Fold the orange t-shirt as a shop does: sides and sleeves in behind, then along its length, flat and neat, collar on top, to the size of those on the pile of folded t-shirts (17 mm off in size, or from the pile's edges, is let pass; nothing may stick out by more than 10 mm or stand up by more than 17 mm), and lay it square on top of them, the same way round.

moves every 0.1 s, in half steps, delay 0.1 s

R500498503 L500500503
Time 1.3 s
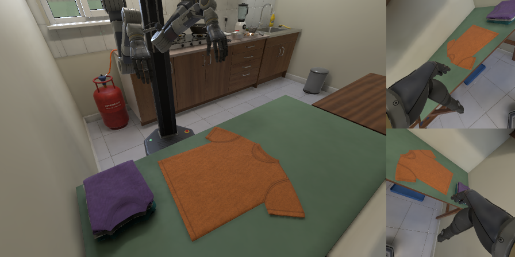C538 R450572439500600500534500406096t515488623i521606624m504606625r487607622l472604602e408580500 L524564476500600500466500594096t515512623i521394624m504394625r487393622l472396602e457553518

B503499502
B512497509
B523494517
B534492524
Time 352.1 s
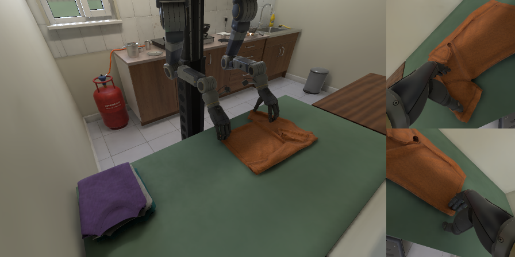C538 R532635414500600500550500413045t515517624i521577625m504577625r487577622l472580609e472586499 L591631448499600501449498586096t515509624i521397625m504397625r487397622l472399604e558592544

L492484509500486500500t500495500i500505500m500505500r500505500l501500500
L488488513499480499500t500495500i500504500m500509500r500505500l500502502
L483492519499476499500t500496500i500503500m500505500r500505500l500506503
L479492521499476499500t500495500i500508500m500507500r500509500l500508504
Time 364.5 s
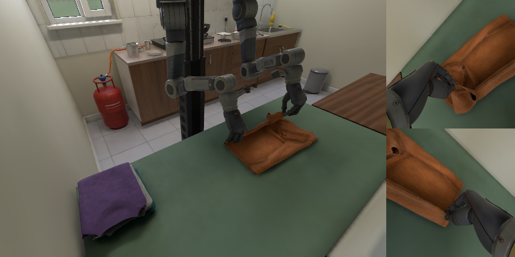C538 R543627395491598517549519415000t515538626i522550625m504552626r487547622l472549610e479595457 L605613422488597523456474586000t514456622i520446625m504447624r487451622l473449609e581590500

R505506491 L514520475506510502500
R505506491503500500500 L514520478504508504500
R505506491504500501500 L513518479503506503500
R504506493503500503500 L513520479503506500500
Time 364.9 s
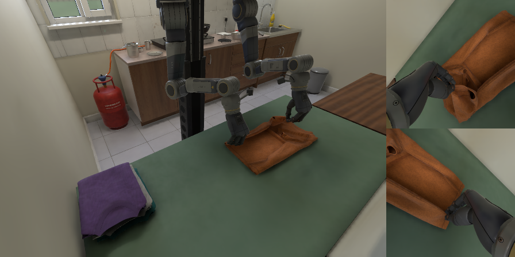C538 R545628393489598519548522415000t515538626i522550625m504552626r487547622l472549610e479595453 L608618417488595528462469587000t514456622i520446625m504447624r487451622l473449609e585587495

R504506493501500501500 L511520478503508500500
R504508493501500501500 L510522480504508501500
R504508493503500503500 L510522480504506501500
R502506494 L510522482501506501500
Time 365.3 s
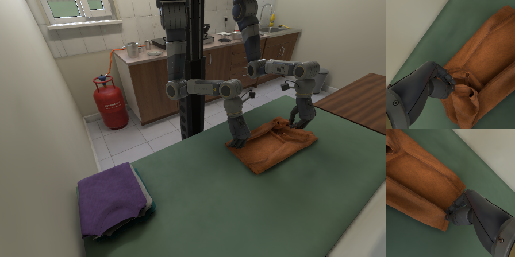C538 R546630391488597521548524416000t515538626i522550625m504552626r487547622l472549610e480594450 L611622412488594532467466588000t514456622i520446625m504447624r487451622l473449609e587584490

R503506497503500500500 L508518488501504501500
R501504499 L505512491501504501500
R501502499 L502508494
hold
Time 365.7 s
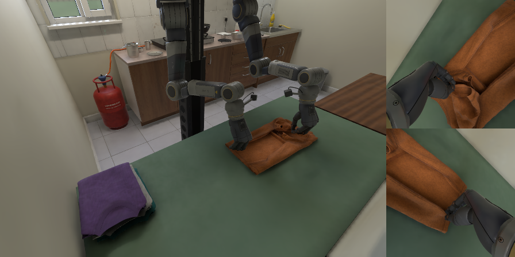C538 R547631390487596523548526416000t515538626i522550625m504552626r487547622l472549610e481594448 L613627408489593534471464589000t514456622i520446625m504447624r487451622l473449609e589582487

hold
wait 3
L500500500
R501500499501500501500 L501500499501502499500
R503500497 L501500496
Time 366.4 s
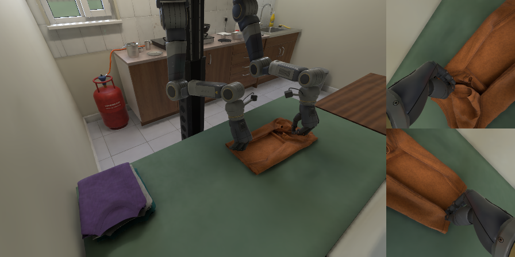C538 R547632389487596523548526416000t515538626i522550625m504552626r487547622l472549610e481593447 L613627408489593534471464589000t515456622i520446625m504447624r487451622l473449609e589581487

R502500494 L504502493501502501500
R504502493 L504504490501504501500
R505502491501500501500 L505502488503504500500
R505500491 L506502490503504500500
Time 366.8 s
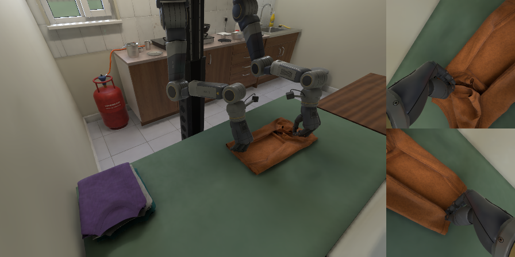C538 R548632388487596524548527417000t515538626i522550625m504552626r487547622l472549610e482593445 L614628406489593536473463589000t515456622i520446625m504447624r487451622l473449609e590579484

R505502491501500501500 L506502490501502501500
R505502491 L505504488501502501500
R505502491 L505502488501504501500
R505500491501500501500 L505502491501504501500
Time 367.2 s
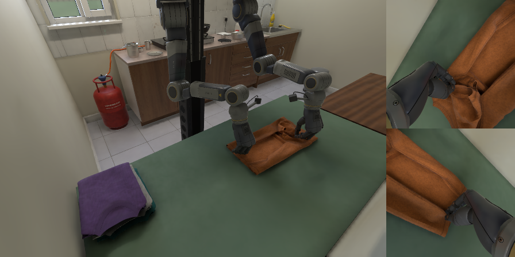C538 R549633386486596525548529417000t515538626i522550625m504552626r487547622l472549610e483592442 L616629403490592538476461589000t515456622i520446625m504447624r487451622l473449609e591576480

R504500493 L504502493
R503500497 L502502494501502499500
R500500500
R500498500 L500498500
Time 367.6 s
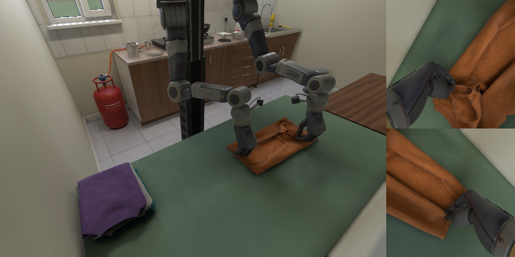C538 R550633384485595526547530417000t515538626i522550625m504552626r487547622l472549610e484591440 L617630401490591540478459589000t515456622i520446625m504447624r487451622l473449609e592573477

hold
hold
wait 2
R500500500 L500502500
R501500499 L501502499500502500500
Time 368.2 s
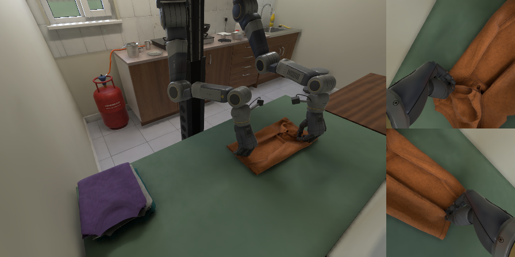C538 R550633384485595526547530417000t515538626i522550625m504552626r487547622l472549610e484591439 L617630400490591540478459589000t515456622i520446625m504447624r487451622l473449609e593573477

R501500499 L501502499
R501500499 L500502497
R501500499 L500502497
R501500496 L501502499500502500500
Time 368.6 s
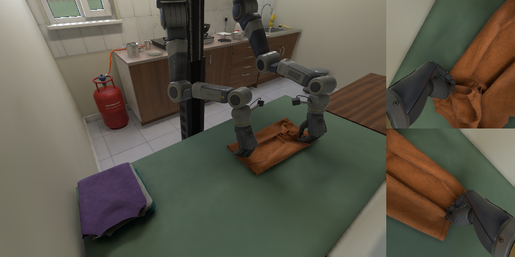C538 R550634383485595526547530417000t515538626i522550625m504552626r487547622l472549610e484591439 L617631400491591540479459589000t515456622i520446625m504447624r487451622l473449609e593572476

L501504499
R501500499 L501502496
hold
hold
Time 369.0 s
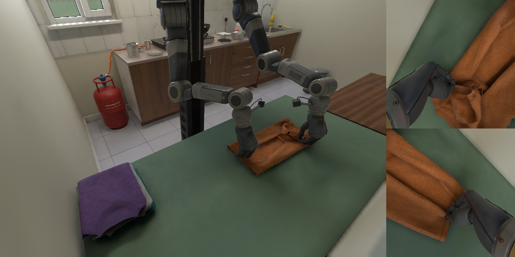C538 R551634382485595526547530417000t515538626i522550625m504552626r487547622l472549610e485591438 L618632398491591540479459589000t515456622i520446625m504447624r487451622l473449609e593570474

R499498501
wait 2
Lt503484493
Rt502522492i498491497m500497498r500504500l500504500 Lt502490496i500508497m501501499r500497500l499497500
Rt501507497i499504501m500503499r500511501l499511501 Lt501501500i501500499m501496500r500492500l499492500
Rt501497498i499508499m500507499r500509500l499513501 Lt500509502i501494500m500493501r500489500l500491500
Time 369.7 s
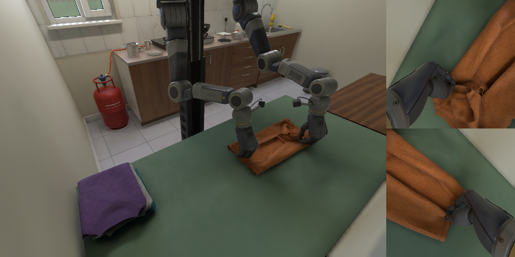C538 R551634382485595526547530417000t514538626i521551626m504553626r487549622l472551609e485590438 L618632398491591540479459589000t515456622i521446625m504446624r487449622l472447609e593570474

Rt501495499i500509500m500507500r500510500l500507500 Lt500511502i500493500m500494501l500493500
Rt501493499i500511498l501505499 Lt500510502l500495500
Rt500496500i500506499 Lt500504501i500498501l500497500
Rt500499500i500501500
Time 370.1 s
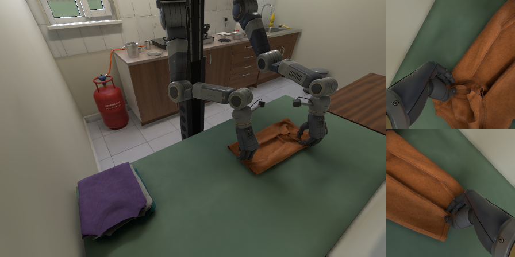C538 R551634382485595526547530417012t515533624i521561625m504560625r487560622l472562610e485590438 L618632398491591540479459589012t515467624i521439625m504440625r487440622l472438609e593570474

Rt500495501i500503501m500505500r500505500l501506500 Lt500503500i500497500m500496500r500495500l500495500
Lt500504499i500496499m500495500l500495500
Lt500504500r500496500
Rl500501500 Li500498500
